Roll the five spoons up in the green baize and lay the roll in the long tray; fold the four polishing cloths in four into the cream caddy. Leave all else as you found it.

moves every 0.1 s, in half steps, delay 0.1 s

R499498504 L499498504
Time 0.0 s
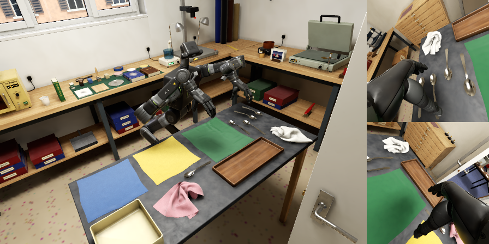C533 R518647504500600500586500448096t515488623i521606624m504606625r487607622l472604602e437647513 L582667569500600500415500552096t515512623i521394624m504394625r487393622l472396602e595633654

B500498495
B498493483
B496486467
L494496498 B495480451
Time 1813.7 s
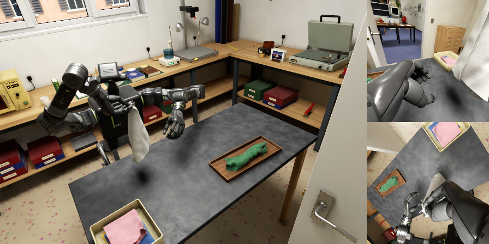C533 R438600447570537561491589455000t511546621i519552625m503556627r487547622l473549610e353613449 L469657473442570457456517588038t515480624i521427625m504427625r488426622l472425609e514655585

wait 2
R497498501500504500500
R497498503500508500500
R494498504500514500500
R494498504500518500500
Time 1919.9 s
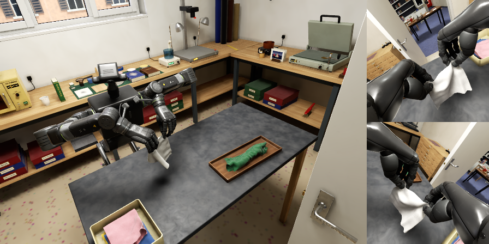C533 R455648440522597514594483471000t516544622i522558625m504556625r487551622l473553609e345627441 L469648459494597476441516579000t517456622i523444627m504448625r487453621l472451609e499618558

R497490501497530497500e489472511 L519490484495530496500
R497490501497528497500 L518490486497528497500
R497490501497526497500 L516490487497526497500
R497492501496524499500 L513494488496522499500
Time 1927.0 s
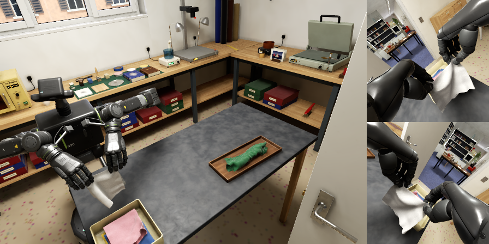C533 R402646390529596498580474446000t516544621i522558626m504556625r487551622l473553609e290620400 L422646405495596472470525592000t517455622i523444627m504448625r487453621l472451609e447625513

R527496452488500491500 L528496455488502491500
R528496453488500491500e518508498 L528496455488502491500
R528496453488502491500 L528496453488500491500
R528498453488502491500 L528496455488500491500
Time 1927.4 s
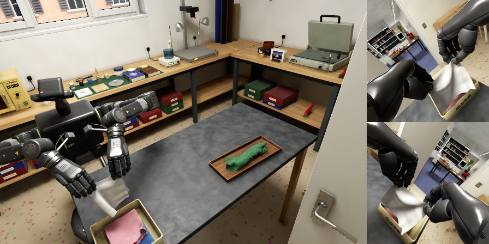C533 R408645381534593490578466448000t516544621i522559626m504557625r487551622l473553609e294622399 L428645395500594465472534590000t517455622i523444627m504448625r487453621l472451609e446627508

R528500455491500490500 L528500455488500493500e491510473
R528500455490500492500 L530500456488500493500e492510476
R527500457490500492500 L529500457488500491500e493510474
R529498457488500491500 L526498459488500491500
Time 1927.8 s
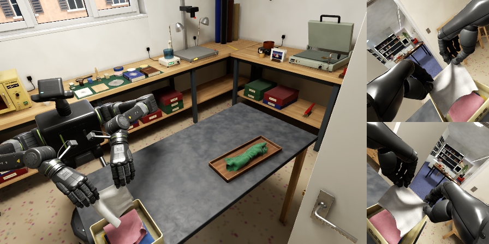C533 R414646371539591484576459450000t516544621i522559626m504557625r487551622l473553609e298625398 L434646385504591458474542587000t517455622i523444627m504448625r487453621l472451609e444629503

R526502459488500491500 L528502459490500492500
R526502459490500492500 L529502457490500492500
R526502459490500492500 L529502457490500492500
R528504459490502492500e533516504 L526504459488500491500
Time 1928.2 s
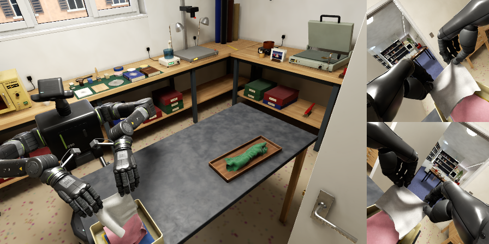C533 R420646362543587478574452454000t516544621i522559626m504557625r487551622l473553609e303628398 L440646376509587452477549584000t517455622i523444627m504448625r487453621l472451609e442631498

R527502461490502492500e532514506 L527502461488498493500
R525504462490500492500e530516505 L526504465489498494500
R523506468492500493500 L523508468491500495500
R520512469492500493500 L519512471494500493500
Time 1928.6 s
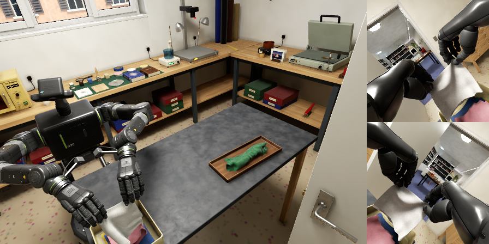C533 R426647354548584473572445457000t516544621i522559626m504557625r487551622l473553609e309631399 L445647368513583446478555581000t517455622i523444627m504448625r487453621l472451609e439635492

R518512475493500495500 L518512475493500495500
R515514478493500495500 L517514478493500495500
R514516480493500495500 L514518480493500495500
R514518480494500493500 L513516482493500495500
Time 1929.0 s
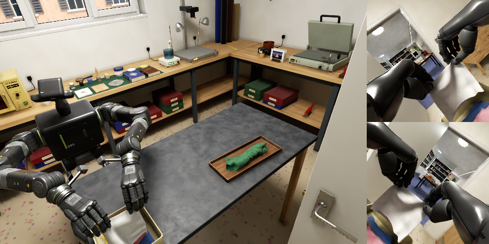C533 R430651347551580469570441460000t516544621i522559626m504557625r487551622l473553609e315636399 L449651362515580443481559578000t517455622i523444627m504448625r487453621l472451609e436639487

R513516482495502496500 L513516483495500496500
R511512487495502496500 L512512485495500496500
R507508492 L508508490
R502504494 L504504495
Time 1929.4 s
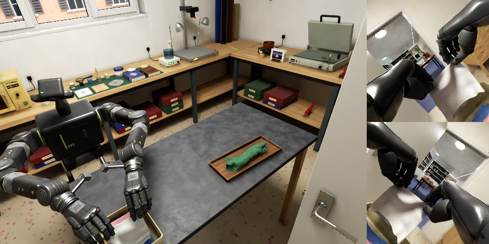C533 R432654344552578466568438461000t516544621i522559626m504557625r487551622l473553609e318639400 L452654358517578440482562576000t517455622i523444627m504448625r487453621l472451609e434642484

R501500498 L500500500498500499500
hold
hold
hold
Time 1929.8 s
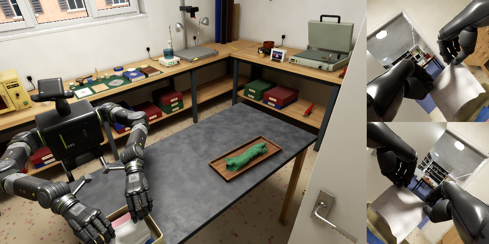C533 R433654343552578466568438461000t516544621i522559626m504557625r487551622l473553609e319640400 L452654358517578440482563576000t517455622i523444627m504448625r487453621l472451609e434643483

hold
hold
hold
R495498507
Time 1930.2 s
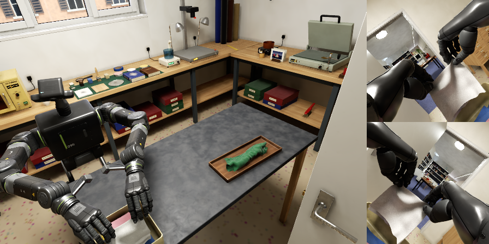C533 R433654343552578466568438461000t516544621i522559626m504557625r487551622l473553609e319640400 L452654358517578440482563576000t517455622i523444627m504448625r487453621l472451609e434643483

L496498505
R496496505
hold
hold
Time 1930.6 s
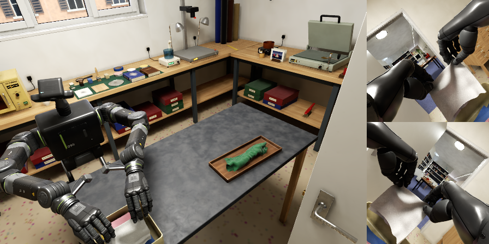C533 R433654343552578466568438461000t516544621i522559626m504557625r487551622l473553609e319640400 L452654358517578440482563576000t517455622i523444627m504448625r487453621l472451609e434643483

hold
hold
hold
hold
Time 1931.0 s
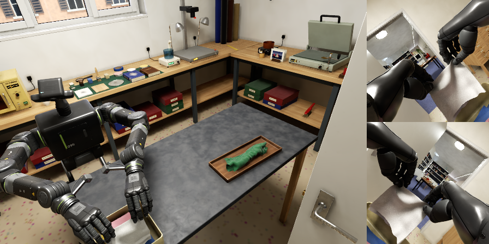C533 R433654343552578466568438461000t516544621i522559626m504557625r487551622l473553609e319640400 L452654358517578440482563576000t517455622i523444627m504448625r487453621l472451609e434643483

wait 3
R499500504 L499498504
R499502502 L499502502
R500508500 L500508500
R501512498 L501512498
R503518499 L503516499e493506491
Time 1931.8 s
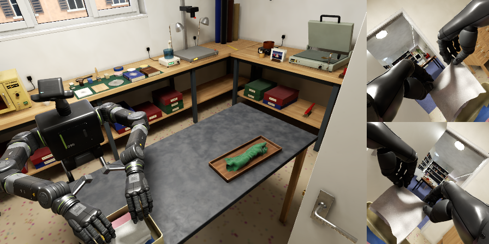C533 R433655343552578466568438461000t516544621i522559626m504557625r487551622l473553609e319640400 L452655357517578440482563576000t517455622i523444627m504448625r487453621l472451609e433643483

R503518499 L503518499
R503518499 L503520499
R501520498 L500522500
R500522500 L500522500
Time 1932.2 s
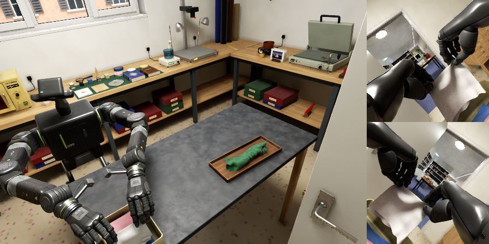C533 R434659342552578466568438461000t516544621i522559626m504557625r487551622l473553609e321642400 L453659356517578440482563576000t517455622i523444627m504448625r487453621l472451609e433644482

R499520502 L499520502
R498520506 L497520503
R495520507 L496520505
R495520507498500499500 L495520507
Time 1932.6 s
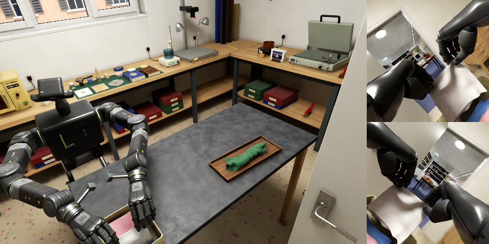C533 R434664341552578466568438461000t516544621i522559626m504557625r487551622l473553609e321645400 L454663356517578440482563576000t517455622i523444627m504448625r487453621l472451609e433647482

R493518508 L495518509498500499500
R492518510499500497500e489508494 L491516512
R491516514499500497500 L491516514499500497500
R490516515 L490516515499500497500e513512511
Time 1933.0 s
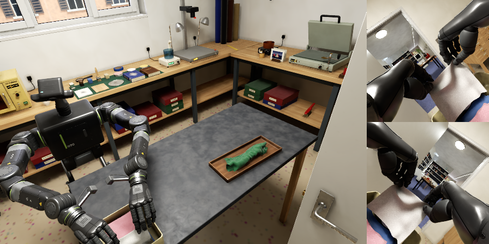C533 R433668342553577465567437461000t516544621i522559626m504557625r487551622l473553609e318647398 L453668357518577439482563575000t517455622i523444627m504448625r487453621l472451609e435650484

R487512517496500499500 L490514515497500497500e512512513
R487514517 L487514517496500499500
R487514517497500497500 L487514518496500499500
R487512517 L487512517
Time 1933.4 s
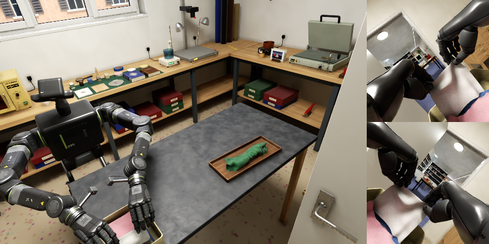C533 R432671345554576464567436463000t516544621i522559626m504557625r487551622l473553609e315650397 L451671359519576438483565574000t517455622i523444627m504448625r487453621l472451609e438652486

R488510515497500497500 L491510514499500497500
R491506512 L492506510499500497500
L495502509498500499500
hold
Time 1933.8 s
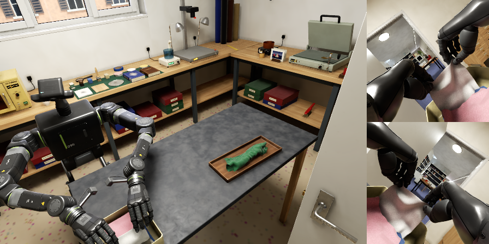C533 R430673347555575463565434463000t516544621i522559626m504557625r487551622l473553609e311655395 L450673361520575437484566574000t517455622i523444627m504448625r487453621l472451609e440656489

R497498503
hold
hold
hold
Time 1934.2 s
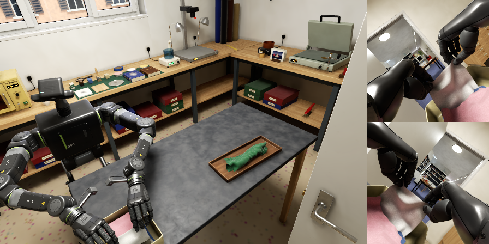C533 R430674347555575463565434464000t516544621i522559626m504557625r487551622l473553609e311655395 L449673362520575437484566573000t517455622i523444627m504448625r487453621l472451609e440657489

hold
R499496502
L499498502
hold
R499498502
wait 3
R496498505 L496498505
R495498507 L495498507
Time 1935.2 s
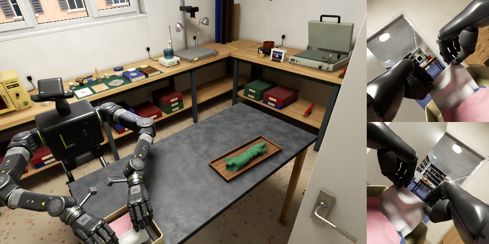C533 R430674347555575463565434464000t516544621i522559626m504557625r487551622l473553609e311655395 L449673362520575437484566573000t517455622i523444627m504448625r487453621l472451609e440657489

R491498512498500499500 L491500512498500499500
R490498515 L490500515
R486500520 L486500520499500497500
R483500522498500499500 L483498522499500497500
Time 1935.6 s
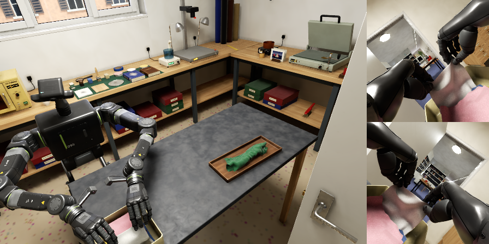C533 R428674350555574462565433464000t516544621i522559626m504557625r487551622l473553609e309657394 L448674364520574436484567573000t517455622i523444627m504448625r487453621l472451609e442659491

R481502523 L481502523
R483502523499498497500 L483502523498500499500
R483504522497500497500 L483504522496500499500
R485506522 L485504522
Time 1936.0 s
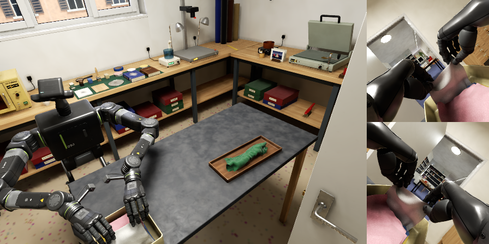C533 R425674353556573462565432465000t516544621i522559626m504557625r487551622l473553609e305659393 L445674368521573435485568572000t517455622i523444627m504448625r487453621l472451609e444661494

R485504522496500499500 L485504522497500497500e508510514
R483504522 L485504522i496524489
R483506522499500497500 L483508522
R484508520499500497500e484512498 L483508522498500499500
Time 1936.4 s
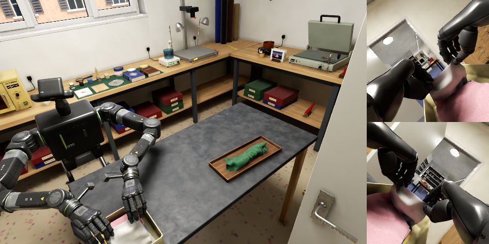C533 R422676358557572460564431466000t516545621i522559626m504557625r487551622l473553609e300664393 L441676372522572434486569571000t517455622i523444627m504448625r487453621l472451609e446664498

R485508518 L486508520
R487506518498500499500 L489508519498500499500
R486508520498500499500 L487508518498500499500
R487510518 L487508518
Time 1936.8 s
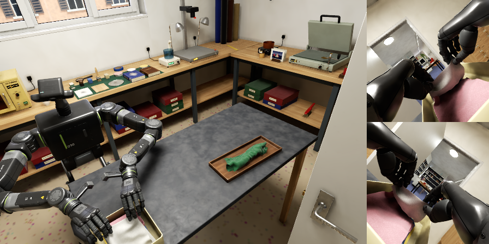C533 R420678361558571459563430467000t516545621i522559626m504557625r487551622l473553609e297666392 L439678376523571433486570570000t517455622i523444627m504448625r487453621l472451609e447668501

R487508517 L487508517499500497500
R490506515 L490506515
R491504512498500499500 L491504512
R495502509 L495502507
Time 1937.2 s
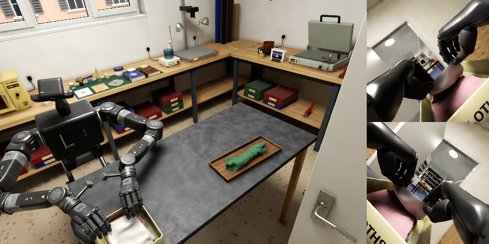C533 R418680364558570459563429467000t516545621i522559626m504557625r487551622l473553609e295669393 L437680378523570433487571569000t517455622i523444627m504448625r487453621l472451609e448670503

L497500503
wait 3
R497498501
R500500500 L499500502
R501504498 L500502500
